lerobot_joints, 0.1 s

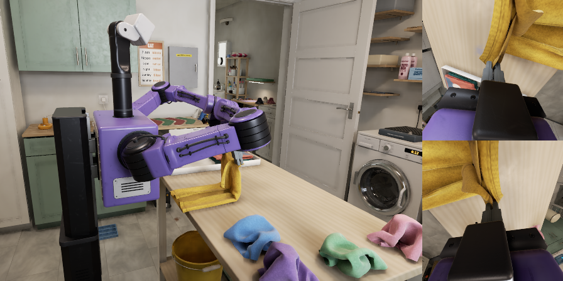R joints 112 34 83 114 -56 -103 21, 466 -62 1008, 29 0 -96, 96 0 29, 3. L joints 121 36 74 114 -54 -94 14, 472 84 1009, 29 0 -96, -96 1 -29, 6. Torso joints 698. Base. Camera -74 -996 1357, 40 88 -24, 91 -40 2
{"right_j1.pos": 112.2, "right_j2.pos": 34.0, "right_j3.pos": 83.4, "right_j4.pos": 113.6, "right_j5.pos": -55.8, "right_j6.pos": -102.5, "right_j7.pos": 21.2, "right_grip.pos": 3, "left_j1.pos": 121.0, "left_j2.pos": 36.5, "left_j3.pos": 74.1, "left_j4.pos": 114.4, "left_j5.pos": -54.4, "left_j6.pos": -94.1, "left_j7.pos": 13.5, "left_grip.pos": 7, "t1.pos": 698.4, "forward.pos": 0.0, "left.pos": 0.0, "turn_left.pos": 0.0}

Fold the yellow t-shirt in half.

{"right_j1.pos": 112.8, "right_j2.pos": 34.4, "right_j3.pos": 83.8, "right_j4.pos": 115.3, "right_j5.pos": -55.5, "right_j6.pos": -103.0, "right_j7.pos": 22.8, "right_grip.pos": 1, "left_j1.pos": 122.2, "left_j2.pos": 36.6, "left_j3.pos": 74.0, "left_j4.pos": 116.2, "left_j5.pos": -54.2, "left_j6.pos": -94.4, "left_j7.pos": 15.1, "left_grip.pos": 8, "t1.pos": 698.9, "forward.pos": -0.1, "left.pos": 0.0, "turn_left.pos": 0.0}
